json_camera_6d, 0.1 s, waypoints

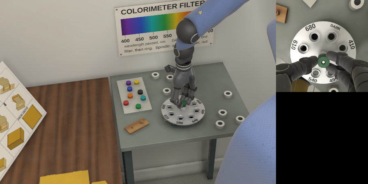R 186 41 1713, 5 77 64, 65 -51 56, 16, tips 0 -20 176, 15 18 178, -15 19 178. Camera 1226, -5 -77 -64
{"arm": {"position": [0.186, 0.041, 1.713], "rotation": [-0.755, -0.389, 0.527, 0.653, -0.509, 0.560], "gripper": 0.016, "thumb": [0.000, -0.020, 0.176], "index": [0.015, 0.018, 0.178], "middle": [-0.015, 0.019, 0.178]}}

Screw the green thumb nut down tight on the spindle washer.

{"arm": {"position": [0.186, 0.041, 1.712], "rotation": [-0.405, -0.569, 0.715, 0.913, -0.295, 0.283], "gripper": 0.001, "thumb": [0.000, -0.012, 0.174], "index": [0.015, 0.012, 0.176], "middle": [-0.015, 0.014, 0.176]}}
